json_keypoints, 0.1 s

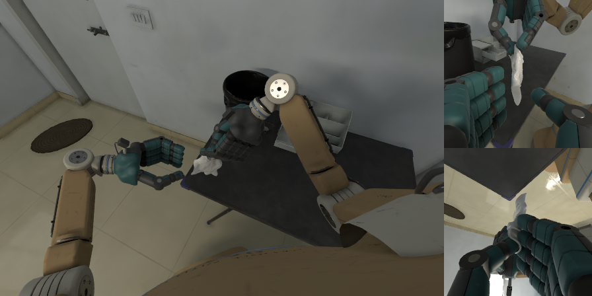R 429 -134 982, 6 65 -76, -100 9 0, 0, tips 0 -12 180, 43 9 184, 14 9 184, -14 9 184, -43 9 184. L 449 1 934, -21 -94 -25, -98 20 6, 45, tips 0 37 181, 43 -34 184, 14 -34 184, -14 -34 184, -43 -34 184. Camera 88 -27 1488, 55 -20 -81, -35 -94 0
{"right": {"points": [421.2, -211.2, 1073.6, 438.7, -134.6, 982.4, 418.8, -132.8, 982.3], "thumb": [0.0, -11.7, 180.2], "index": [42.7, 8.8, 184.3], "middle": [14.2, 8.9, 184.3], "ring": [-14.2, 8.9, 184.3], "little": [-42.7, 8.7, 184.3]}, "left": {"points": [474.5, 114.7, 964.1, 417.6, 7.9, 935.6, 481.1, -5.2, 931.7], "thumb": [0.0, 37.0, 180.6], "index": [42.7, -33.7, 183.8], "middle": [14.2, -33.7, 183.8], "ring": [-14.2, -33.7, 183.8], "little": [-42.7, -33.7, 183.8]}}

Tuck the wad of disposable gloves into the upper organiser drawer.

{"right": {"points": [421.3, -211.5, 1073.6, 438.9, -134.8, 982.4, 419.0, -133.0, 982.4], "thumb": [0.0, 15.2, 165.4], "index": [42.7, -5.1, 178.2], "middle": [14.2, -5.1, 178.3], "ring": [-14.2, -5.1, 178.3], "little": [-42.7, -5.2, 178.2]}, "left": {"points": [475.4, 129.3, 949.5, 417.8, 21.1, 928.3, 481.7, 7.7, 924.3], "thumb": [0.0, 37.4, 180.6], "index": [42.7, -33.3, 183.7], "middle": [14.2, -33.3, 183.7], "ring": [-14.2, -33.3, 183.7], "little": [-42.7, -33.3, 183.7]}}
